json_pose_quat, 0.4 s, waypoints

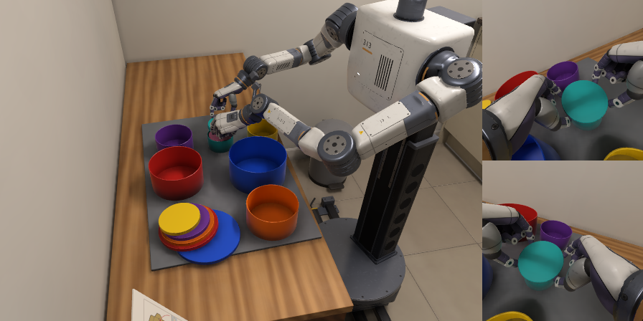R 449 -389 106, 32 32 -89, 90 -39 19, 29, tips 11 17 124, 13 78 125, 6 44 68, -10 41 60, -21 40 54. L 488 -302 106, 1 -42 -91, -91 37 -18, 29, tips 11 -17 124, 14 -78 125, 6 -44 68, -10 -41 60, -22 -40 55. Base. Camera 952 745 935, -35 -68 -64, -89 46 -1
{"right": {"position": [0.449, -0.389, 0.106], "rotation": [0.042, -0.802, -0.549, -0.230], "gripper": 0.029, "thumb": [0.011, 0.017, 0.124], "index": [0.013, 0.078, 0.125], "middle": [0.006, 0.044, 0.068], "ring": [-0.010, 0.041, 0.060], "little": [-0.021, 0.040, 0.054]}, "left": {"position": [0.488, -0.302, 0.106], "rotation": [0.111, 0.532, -0.819, 0.185], "gripper": 0.029, "thumb": [0.011, -0.017, 0.124], "index": [0.014, -0.078, 0.125], "middle": [0.006, -0.044, 0.068], "ring": [-0.010, -0.041, 0.060], "little": [-0.022, -0.040, 0.055]}, "base": [0.000, 0.000, 0.000]}

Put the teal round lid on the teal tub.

{"right": {"position": [0.450, -0.384, 0.097], "rotation": [0.044, -0.800, -0.552, -0.233], "gripper": 0.014, "thumb": [0.015, 0.020, 0.124], "index": [0.016, 0.073, 0.125], "middle": [0.006, 0.044, 0.069], "little": [-0.021, 0.040, 0.055]}, "left": {"position": [0.483, -0.306, 0.099], "rotation": [0.115, 0.528, -0.821, 0.187], "gripper": 0.014, "thumb": [0.015, -0.020, 0.124], "index": [0.016, -0.073, 0.125], "ring": [-0.011, -0.041, 0.060], "little": [-0.021, -0.040, 0.055]}}
